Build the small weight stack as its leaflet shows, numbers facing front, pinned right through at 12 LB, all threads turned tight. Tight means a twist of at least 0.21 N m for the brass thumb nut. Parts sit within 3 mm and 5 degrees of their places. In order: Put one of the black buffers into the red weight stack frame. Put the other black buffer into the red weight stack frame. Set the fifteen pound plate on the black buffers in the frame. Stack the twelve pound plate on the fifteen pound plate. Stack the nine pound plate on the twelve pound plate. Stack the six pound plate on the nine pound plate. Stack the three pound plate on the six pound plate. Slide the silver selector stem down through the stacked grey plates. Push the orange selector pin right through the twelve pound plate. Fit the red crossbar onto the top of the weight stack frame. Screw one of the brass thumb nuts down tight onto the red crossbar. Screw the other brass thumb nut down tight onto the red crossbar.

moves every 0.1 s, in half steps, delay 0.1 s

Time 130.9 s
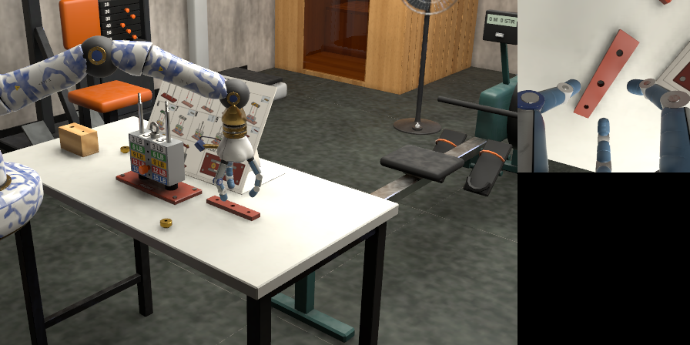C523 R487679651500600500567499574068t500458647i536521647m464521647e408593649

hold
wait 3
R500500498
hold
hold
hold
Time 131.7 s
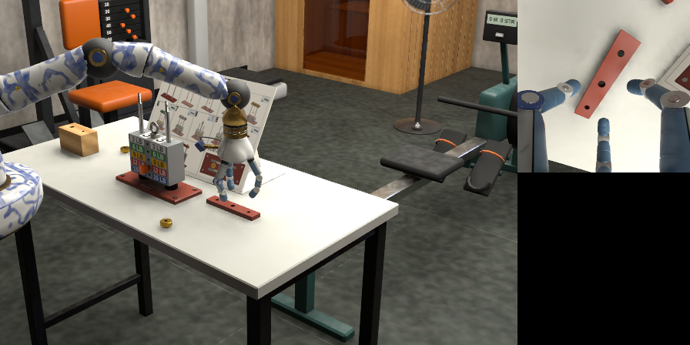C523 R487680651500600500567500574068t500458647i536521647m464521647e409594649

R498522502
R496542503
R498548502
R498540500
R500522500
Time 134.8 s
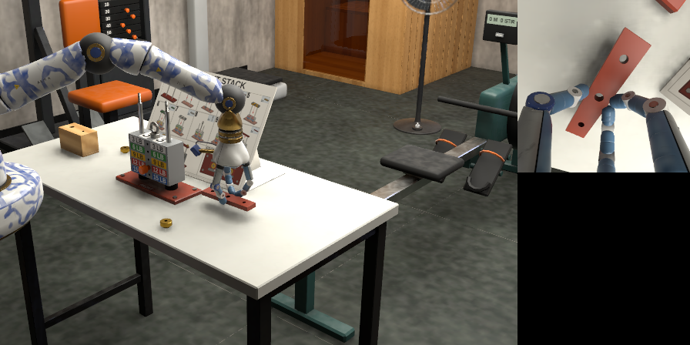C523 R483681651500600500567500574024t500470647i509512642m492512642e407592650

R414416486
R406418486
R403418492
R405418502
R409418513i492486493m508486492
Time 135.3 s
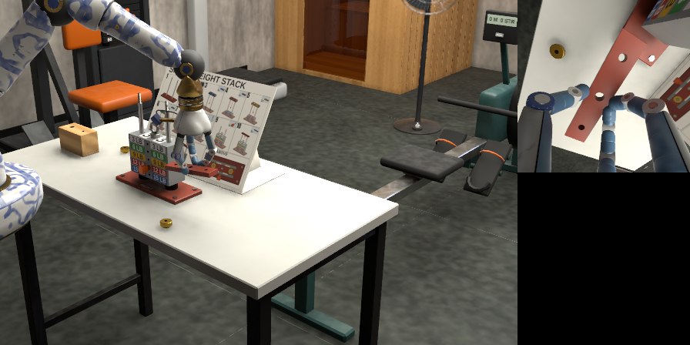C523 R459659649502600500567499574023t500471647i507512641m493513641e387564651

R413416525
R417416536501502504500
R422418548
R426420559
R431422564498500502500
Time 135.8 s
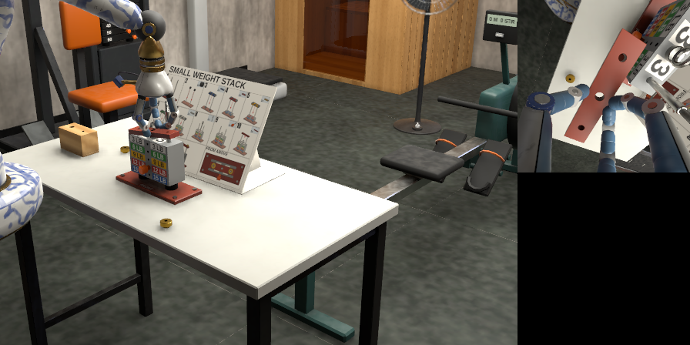C523 R436638658501600501568499574023t500471647i507512641m493513641e362548647

R435424565
R445434555
R457448543
R475468527i493485492m507485492
R490484512
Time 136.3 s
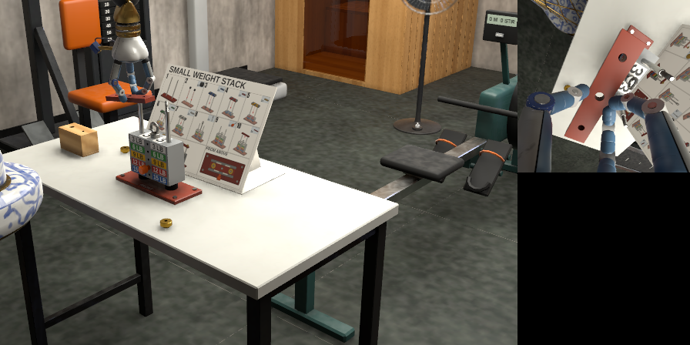C523 R422622673501600501568499574023t500471647i507512641m493513641e348543643

hold
hold
hold
R521500523503500506500
R544500547507500513500
R556504560509502517500
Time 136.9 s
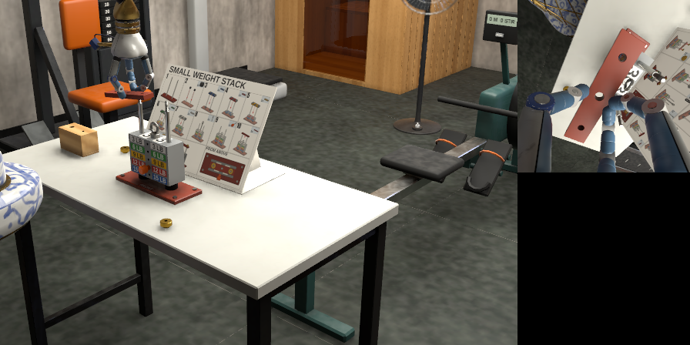C523 R423621675499600502568500574023t500470647i507512641m493512641e350543645

R556504558511502514500i494485493m507484492
R539508541508500509500
R523514522505500505500
R510518508
R502518502
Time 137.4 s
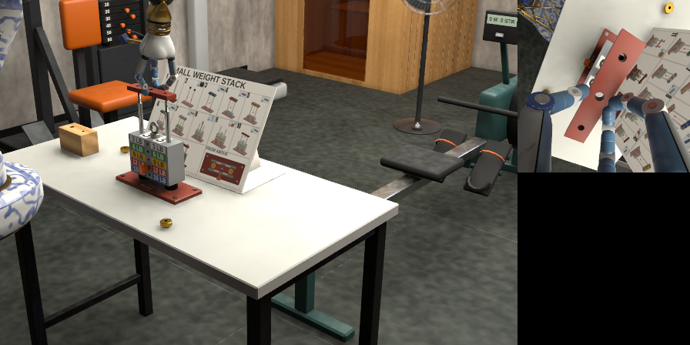C523 R435624688487599508568503573023t500470647i507512641m493512641e367552656

R498510500
hold
Ri495484493m506484492
hold
R500500500
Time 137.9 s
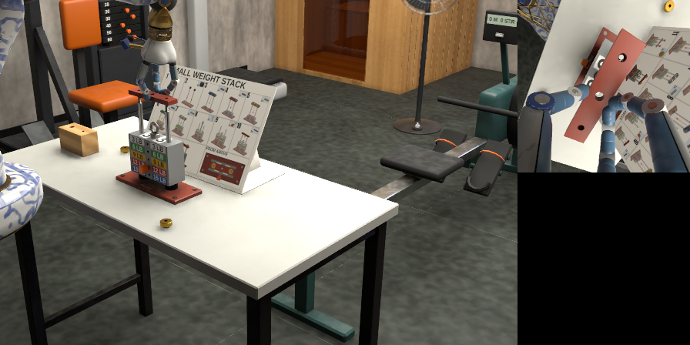C523 R435626688488599509568502573023t500470647i507512641m493512641e366552656

R500508500
R500516498
R500520498
R500520500498502500500
R502512500
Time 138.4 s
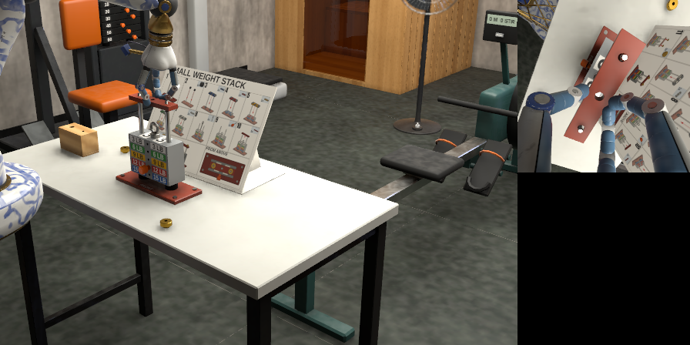C523 R435631688488599508569502573023t500470647i507512641m493512641e367552657

R500502500500500500500
hold
hold
R500500498t500513496i496494497m504494497
Rt500501500i499500500m501500500
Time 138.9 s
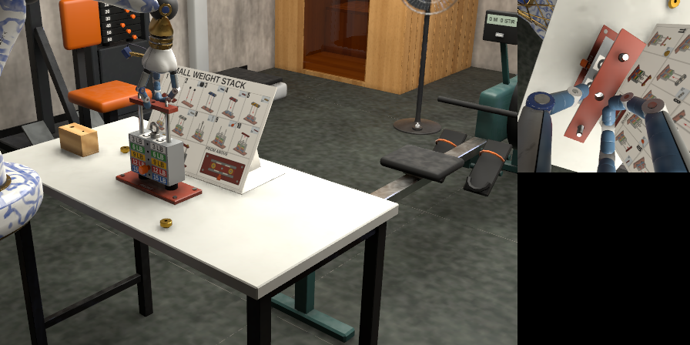C523 R435632688488599508569502573023t500470647i507512641m493512641e367552657

Rt500499500i501500500m499500500
R500500500t500498500i502500500m498500500
Rt500498500i502500500m498500500
Rt500498499i503501500m497500500
Rt500492499i517506503m484505503
Rt500488500i528511504m473511504
Ri525507504m472508504
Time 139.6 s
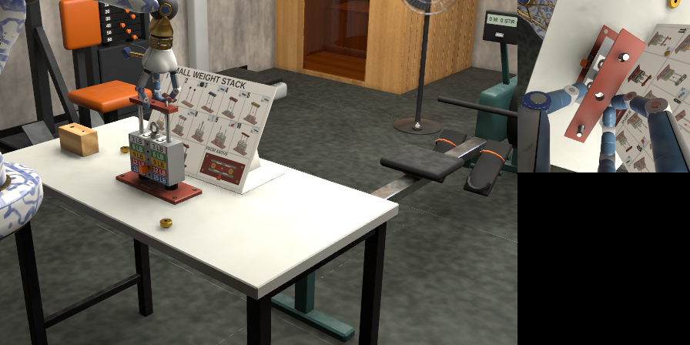C523 R435632688487599508569503573040t500463646i516516643m484516643e367552657

Rt500496500i514503502m484503502
R500496500t500503500i500496501m500496501
R500472500495500493500t500510500i497497501m508494501
R499444496491496485500t500511500i497497501
R502434467490474481500t500506500i496497500
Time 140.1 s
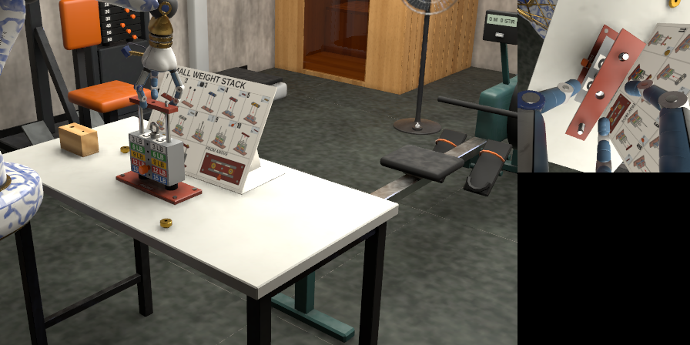C523 R435630688489599507569502573062t500460647i533519646m467519647e366552657

R511442433493446483500i498498499m502499499
R518468405496428491500t500507498i491495497m509495497
R518496395497418496500t500501500i499500500m501499500
R520526392498416500500t500506499i494497499m507496499
R519550397500420500500t500498500i502501501m497502501
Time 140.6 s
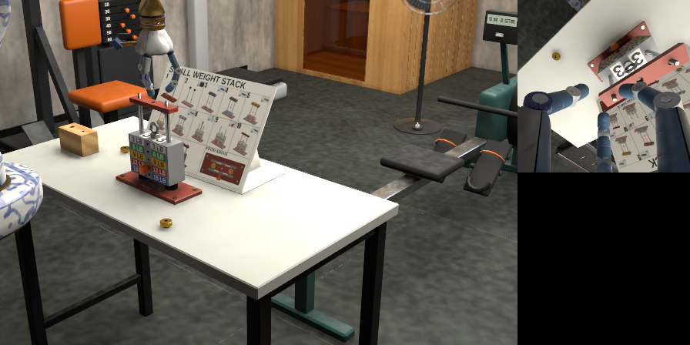C523 R438619669500600500525500597043t500470646i526515645m476514645e360547647

R516576411500430500500
R512596426500442500500t500497501
R511608439498450500500
R511612443498454498500
R510612445500456498500
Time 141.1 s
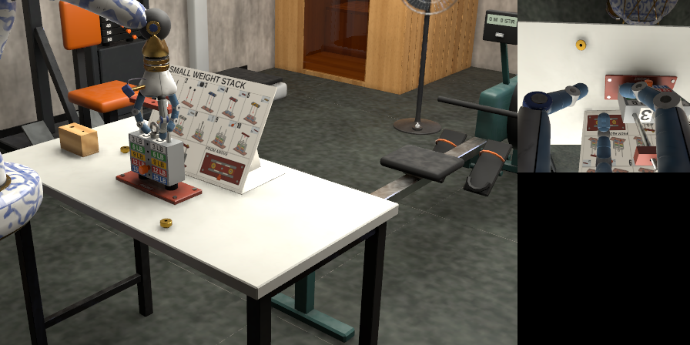C523 R442643645499600500460500591048t500468647i528516646m473516646e369550642

R510612445500456498500
R510612445500456498500e557534489
R509606449500460498500
R506586458500468498500
R504562469500476498500
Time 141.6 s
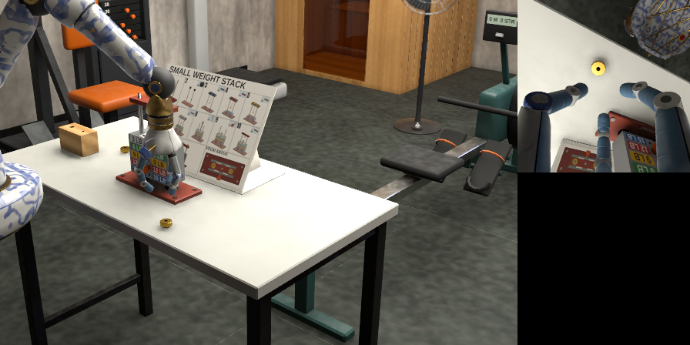C523 R444670631499600500430500571048t500468647i528516646m473516646e381557638

R503534483500486498500
hold
hold
hold
R500512502500486500500
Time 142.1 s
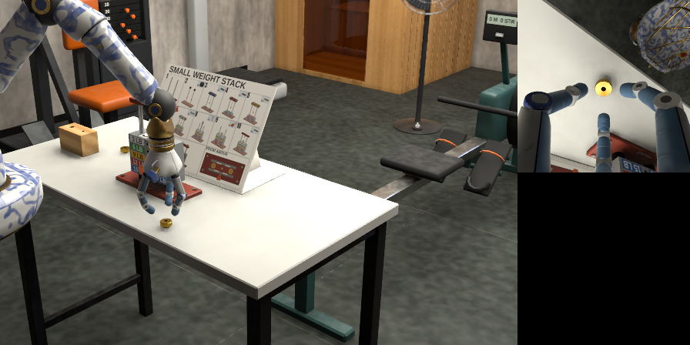C523 R445679627500600500422500562048t500468647i528516646m473516646e386560635

R503524506500474500500
R503532504500474500500
R501534504500482500500
R500532502500490500500e517514484
R500528500
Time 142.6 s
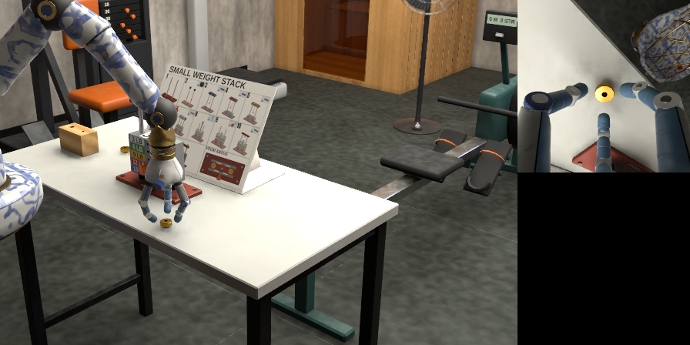C523 R445686628500600500412500547048t500468647i528516646m473516646e391564633

R500516500
R500506500
hold
R500500500
Rt500503500i499499501m502499501
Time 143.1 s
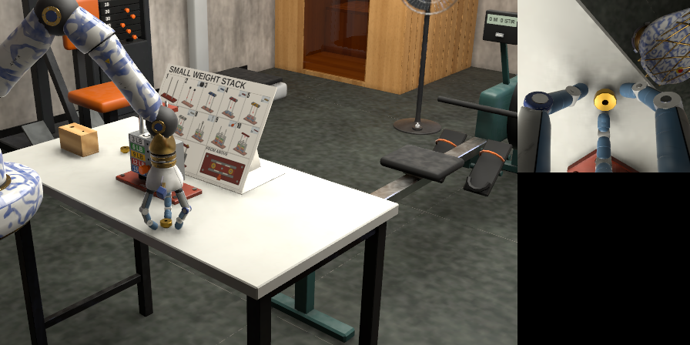C523 R446689628500600500411500547048t500468647i528516646m473516646e392565632

Rt500505500i497498501m504498501
Rt500506500i496498500m504497500
Rt500505500i495497500m505497500
Rt500505500i495497500m505497500
Rt500505500i495497500m505497500
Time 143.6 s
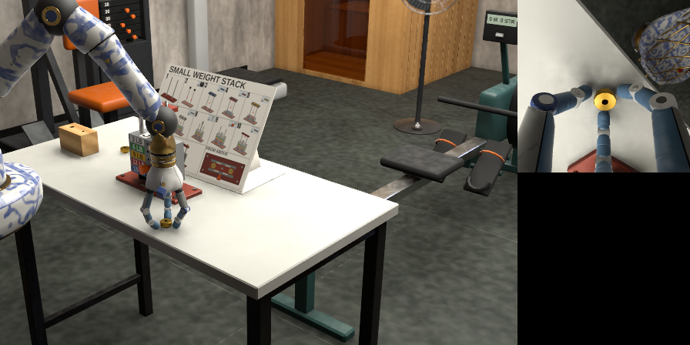C523 R445689628500600500412500547035t500476647i523513647m478513647e392565632

Rt500505500i495497500m505497500
Rt500505500i495497500m505497500
Rt500501500i499500500m505497500
Ri500500499m505497499
Rt500505498i494496498m504498498
Rt500512495i486491493m511494494
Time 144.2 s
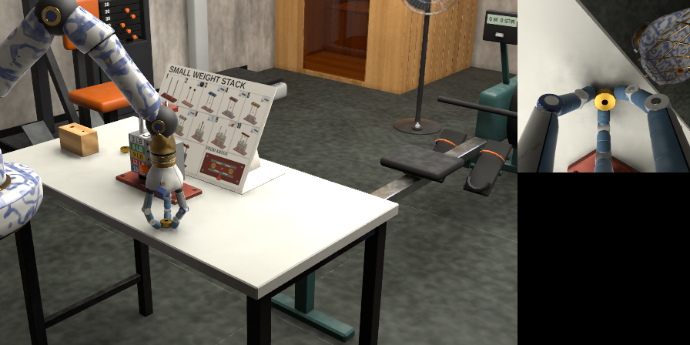C523 R445689628500600500411500547027t500479647i521512647m484509647e392565632

Rt500517493i479488490m517490490
Rt500513494i483490492m514492492
R500496500
R499472504500498500500
R500444508500494500500i484489492
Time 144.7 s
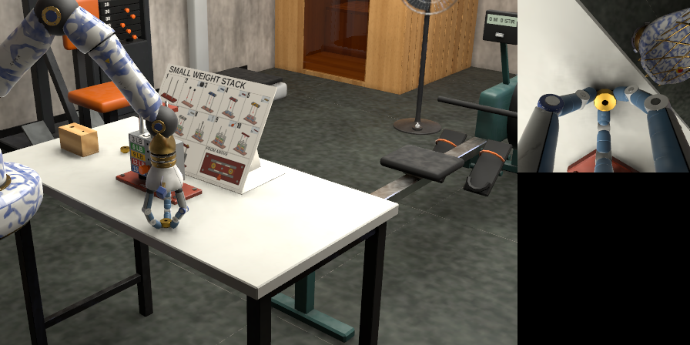C523 R445688628500600500411500546024t500481647i519512647m484509646e390564632

R496420523500486500500
R495408540500476500500t500514494i482488491m515491492
R494400554500468500500t500516493i480487489m517490490
R493398560500462502500t500517492i478486488m519489489
R494396564500460502500
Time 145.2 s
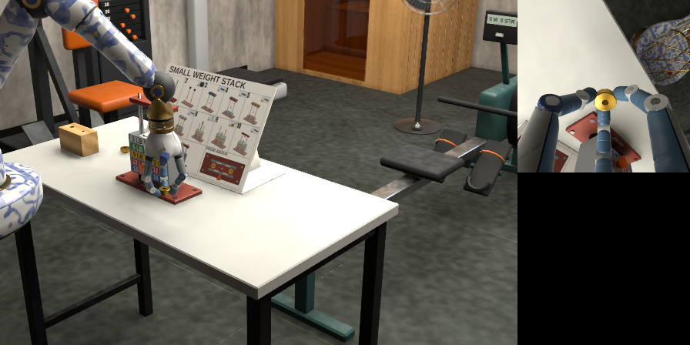C523 R444665638501600500404501527024t500481647i519512647m485509646e377553635

R494396566500460502500
R494396566500460502500
R494396566500460502500
R495396568500458502500e479490498
R493402571500456502500e496498478
